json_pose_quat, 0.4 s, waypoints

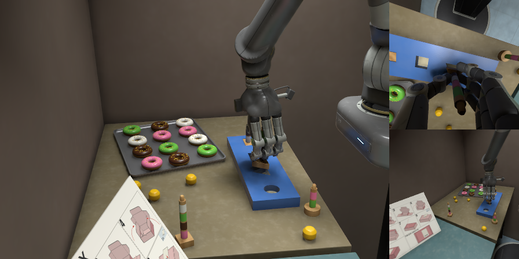R 362 -59 94, -8 7 -99, -20 98 8, 11, tips 0 -17 175, 30 13 177, 0 17 178, -30 14 177. Camera 621 985 629, -7 -91 -40, -100 9 -3
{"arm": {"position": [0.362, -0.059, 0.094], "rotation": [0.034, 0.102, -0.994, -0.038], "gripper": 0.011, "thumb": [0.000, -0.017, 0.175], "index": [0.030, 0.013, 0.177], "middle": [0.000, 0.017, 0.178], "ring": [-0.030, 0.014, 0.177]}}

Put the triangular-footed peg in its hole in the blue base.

{"arm": {"position": [0.359, -0.061, 0.080], "rotation": [0.050, 0.096, -0.994, -0.036], "gripper": 0.000, "thumb": [0.000, -0.013, 0.174], "middle": [0.000, 0.011, 0.176]}}
